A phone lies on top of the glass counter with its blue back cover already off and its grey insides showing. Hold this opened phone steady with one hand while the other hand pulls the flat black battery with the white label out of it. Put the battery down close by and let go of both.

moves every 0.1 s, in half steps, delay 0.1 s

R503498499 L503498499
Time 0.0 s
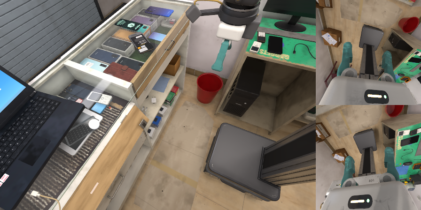C557 R570549390500600500546500589072e633458363 L535568325500600500546500589072e582461294

R503502499 L503502499
R501514498e500514500 L503514499e500514500
R501528498e500532500 L501528498e500530500
R501540498e500542500 L501540498e500542500
R503548499e497544501 L501550498e495546504
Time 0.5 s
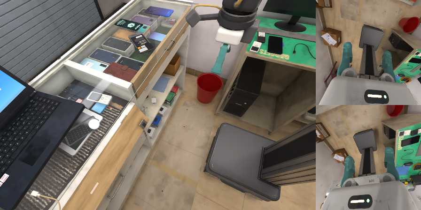C557 R570552390500600500547500589072e633461363 L535571325500600500546500589072e582464294

R503550499e497544501 L503550499e495546504
R503546499e497544501 L503546499e497544501
R503542499e499542502 L503542499e498542499
R503542499e500542500 L503542499e500542500
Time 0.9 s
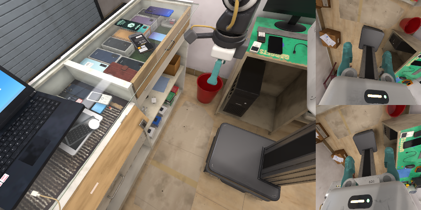C557 R570563390500600500547500589072e632470363 L535582325500600500546500589072e581474294

R501540498e500542500 L501538498e502542501
R502538497e501542498 L501538498e503542499
R503538499e501542498 L503538499e501542498
R503542499e500544500 L503542499e498544499
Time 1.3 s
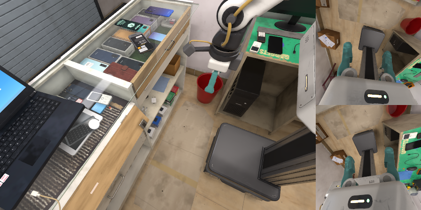C557 R570571390500600500547500588072e632479363 L535590325500600500546500589072e581482294

R503542499e499544502 L501542498e500544500
R501534498e503542499 L501534498e504542498
R501522498e506536497 L503522499e508532495
hold
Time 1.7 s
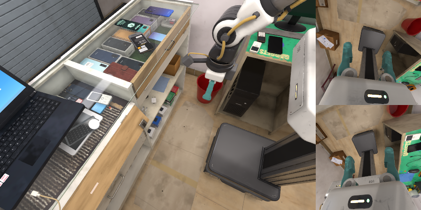C557 R570580390500600500547500589072e633488363 L535599325500600500546500589072e581491294

hold
hold
hold
hold
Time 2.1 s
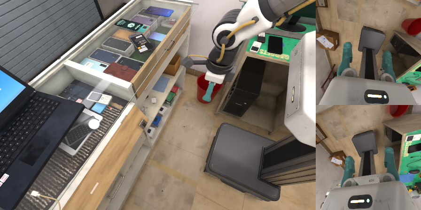C557 R570581389500600500547500589072e633490363 L535600325500600500546500589072e582493294

R459504506504498509475
R417510511507496516500
R397514513508496518500
R395514512509494519500
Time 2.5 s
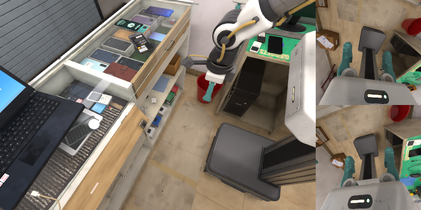C557 R562582391495600502545500589072e628491365 L536600325500600500546500589072e582493294

R395512512508494521500
R398512512508496521500
R397512513510496522500
R394512514510494522500
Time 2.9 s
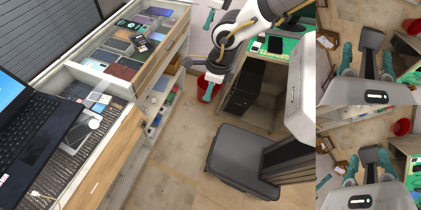C557 R540585394483598507542501591047e615496368 L535600325500600500546500589072e582493294

R397512513508494521500
R397512513508494521500
R397510513510494522500
R397510513509496524500
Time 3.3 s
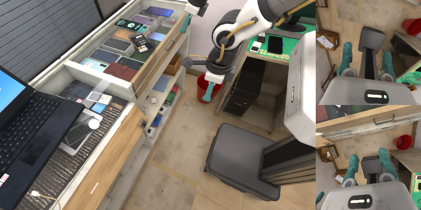C557 R518588397469594512539500592047e602504371 L535600325500600500546500589072e582493294

R398510512507496523500
R404510513508496521500
R439506508506496513500
R477500503503498506500
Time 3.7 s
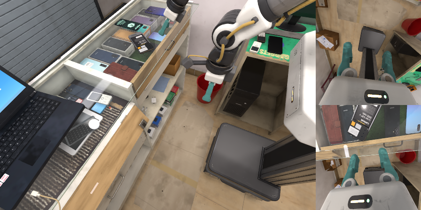C557 R497591400456588517536500593047e591516372 L535600325500600500546500589072e582493293

R498496499
hold
hold
hold
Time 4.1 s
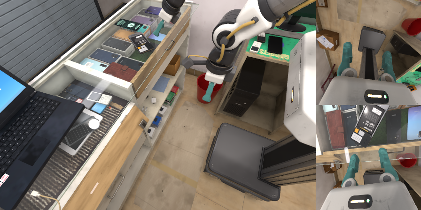C557 R494591401453587517535500594047e589517372 L535600325500600500546500589072e582493293

hold
hold
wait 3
R503496499
hold
